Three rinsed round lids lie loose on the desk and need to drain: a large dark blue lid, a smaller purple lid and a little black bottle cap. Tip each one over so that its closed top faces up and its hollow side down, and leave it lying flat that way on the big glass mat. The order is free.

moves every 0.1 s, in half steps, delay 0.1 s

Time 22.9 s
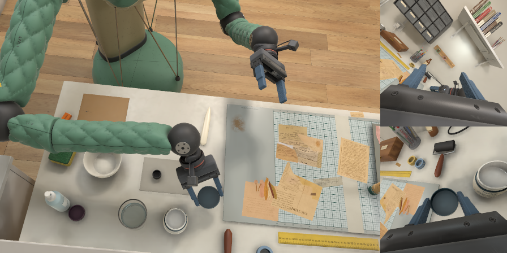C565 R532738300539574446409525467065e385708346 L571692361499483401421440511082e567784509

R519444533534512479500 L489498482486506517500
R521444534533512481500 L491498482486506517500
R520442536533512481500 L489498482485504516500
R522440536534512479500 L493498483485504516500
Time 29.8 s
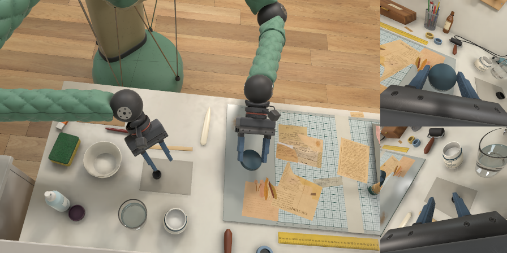C565 R495737324545573449418513445044e345696360 L563734326496547412401489498066e600749489

R467524498479490512500 L505570504516500482500e499492489
R481512500487494507500 L501540503509500490500
R493502502
hold
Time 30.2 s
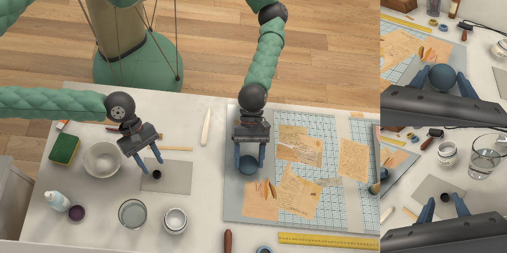C565 R489742323544569443421500439044e340694364 L564746326502555417400499498066e601748488

R499496502 L501494504500500500500
hold
hold
R499496502 L499496502
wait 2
R507514492 L504506501
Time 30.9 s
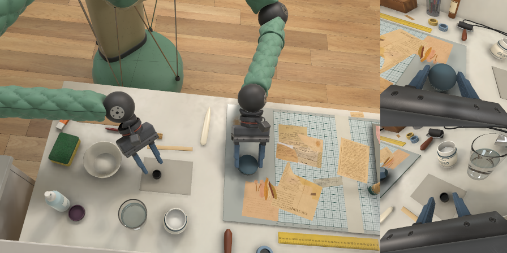C565 R489742323544569443421500439044e339694364 L564746326502555417400499498066e601748488

R516530482e523522488 L506514502501502498500
R519536481 L504516501
R515526486 L502510501
R506518494 L499506502
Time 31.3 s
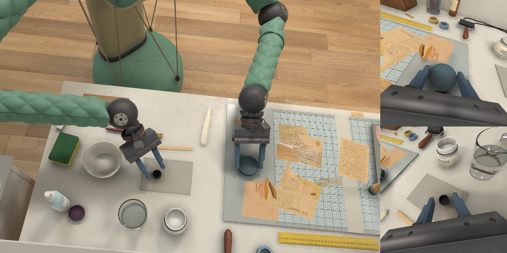C565 R492747320544569443421500439044e342696362 L565749326501556417400500499066e601748489

R502510501 L499502504
hold
hold
L499500502
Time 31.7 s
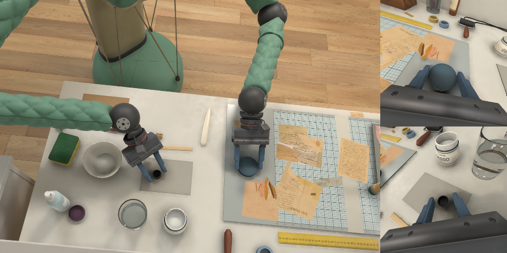C565 R492751319544569443421500439044e343698362 L564750326501555417400500499066e600749489

R499498502500500500480 L499500502500500500516
hold
hold
R501496503
hold
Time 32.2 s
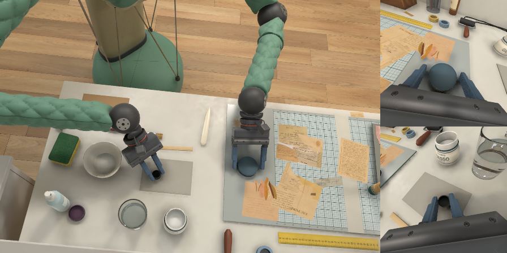C565 R492751319544569443421500439027e343698362 L564750326501556417400500499082e600749489

hold
R499488502503500499500 L499484502
R501476504508504496500 L499464502
R501458504515508492500 L498444506494500505500
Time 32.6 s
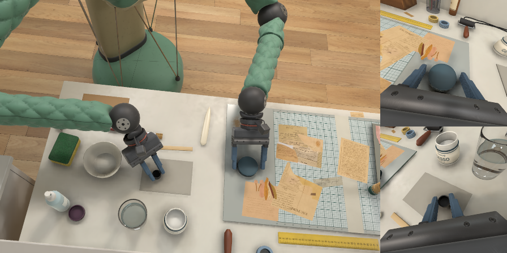C565 R492750318545570444421502439027e343698362 L564749326501556417400500499082e600749489

R503444505523510488500 L497436510487500515500
R508438507529512486500 L498440514480500523500
R518438510531514487500 L495448515477500526500
R529442513532514485500 L495458517475500528496
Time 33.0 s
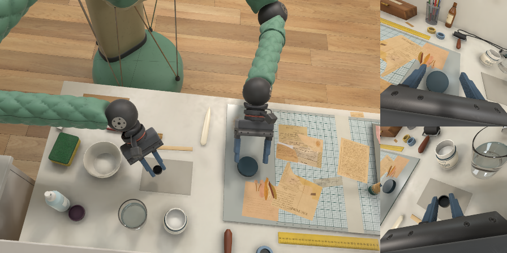C565 R494739320547575453417518447027e343695362 L564737328495547412401489499082e601749490

R539446516532514485500 L493458517474500530500e479538527
R547452519532514485500 L495458517474500530490e478538524
R553452519534514485500 L495456517472500531500e472540523
R557456518534514485500 L495460517472500529494e468544522
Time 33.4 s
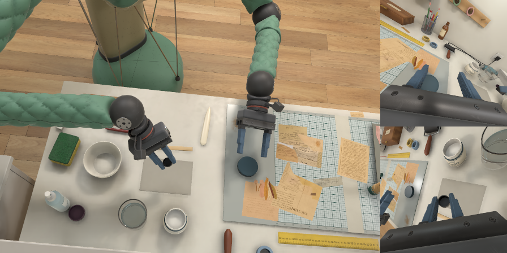C565 R501730322550579464415536461027e348696358 L563730330488531406404471502072e598757497

R559456520532514485500 L495458517474500530500e466540517
R561460521532514485500 L494456519474500530494e462540513
R561456521532514485500e562522477 L496458520474500530500e460540513
R562458522532516485500e562522477 L498458520472500529495e457538512
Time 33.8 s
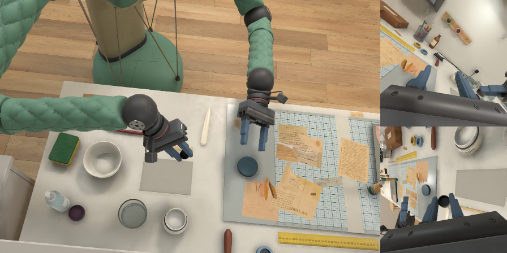C565 R514721326556580480418554483027e359700354 L561720334484508402414450510060e591766501

R563458520532516485500 L498456520472498529500e456536507
R563458520532514485500 L496456520474498530494e455534505
R561458519532514485500 L496460520474500530500e453534502
R562456522533514483500 L498458520472500529495
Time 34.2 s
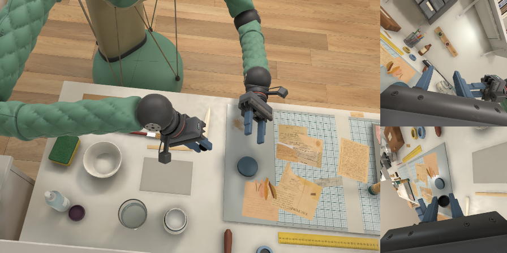C565 R527713330563577492423564505027e371704349 L561712338485486402426436520049e582774504

R562458522532514485500 L500458521472500529500
R561456519532514485500 L499458523474500530500
R563456520532514485500 L499458523474500530500
R563456520532516485500 L497458522474500530500
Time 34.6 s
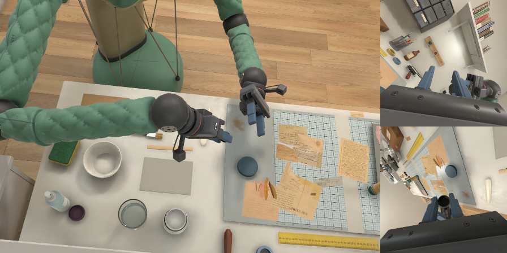C565 R540704333571570502432568529027e383709347 L561704342490465407441427534044e570781505

R561456519530514484500 L500458521475500528500
R555460517528512486500 L500462521475500526500
R548464515525512487500 L502468520478498523500
R532474512517508493500 L500478515487498515500
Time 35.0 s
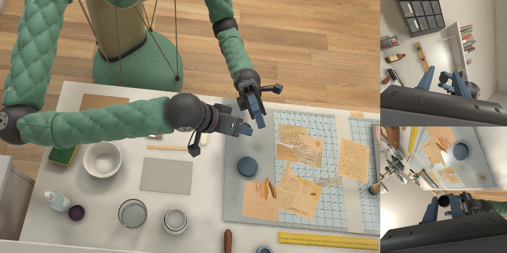C565 R552696336578561509443566549027e394713346 L561697345499448414456424547044e559786503

R515486507508504496500 L498486508494500506500
hold
hold
L501498503
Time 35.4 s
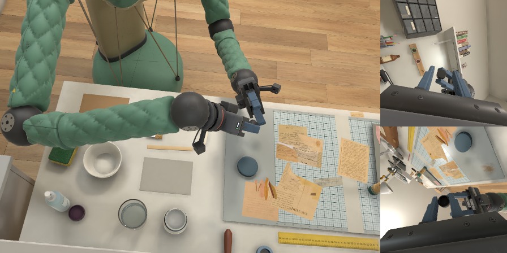C565 R555694337580559510446564555027e398714345 L561695346501445417459424550044e554787502

hold
L498496499
L490488484
R501496503 L484482470
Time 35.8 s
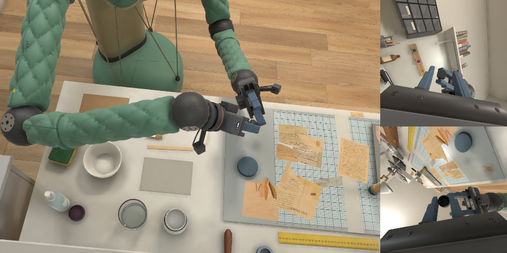C565 R555694337580559510446564555027e398714345 L561695346501445417459424550044e555787502

L483480466
L486482471499498502500
L488488484
L490494493
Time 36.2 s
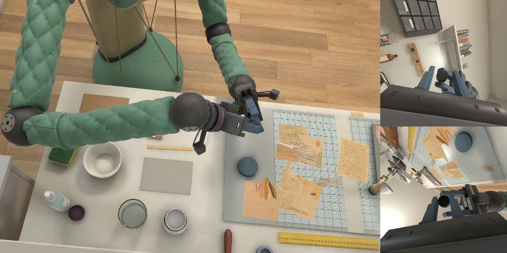C565 R555694337580559510446564555027e398714345 L558692339502445417459423550044e551785494

L496498499
R501496504
L499496502
L499496502500500500480
hold
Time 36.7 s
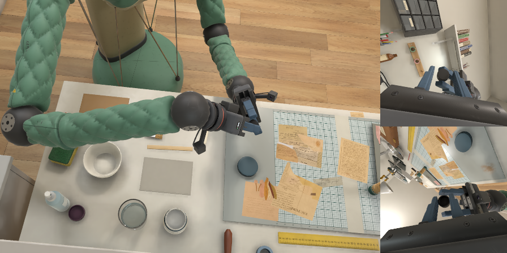C565 R555694337580559510446564555027e398714345 L557692338502445417459423550044e548785493

hold
hold
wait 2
R499496502500500500517
hold
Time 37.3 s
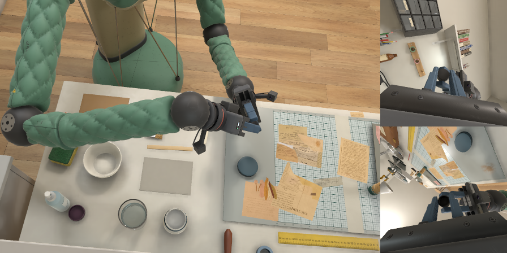C565 R555694337580559510446564555027e398714345 L557692338502445417459423550027e548785492

hold
hold
hold
hold
R492498498499496502500 L506498508503500497500
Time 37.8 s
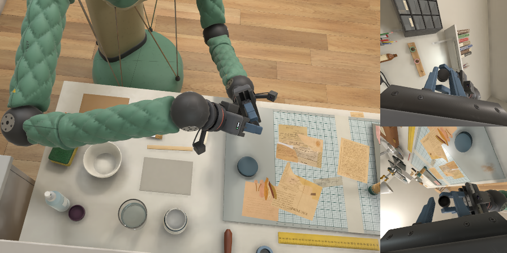C565 R555694337580559510446564555044e398714345 L557692338502445417459423550027e548785492

R481498488496490505500 L516500517507500492500
R461500477495484509500 L522506524513500485500
R441510473494478513500 L523514522519500481500e570488530
R420522469493472515500 L518524516522500477500e577482530
